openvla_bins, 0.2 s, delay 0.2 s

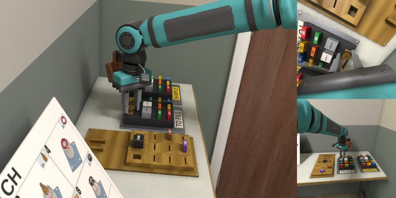R -54 26 963, -7 89 46, -80 23 -56, 31. Camera 521, 7 -88 -46

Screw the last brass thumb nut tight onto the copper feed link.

128 127 128 134 54 89 71
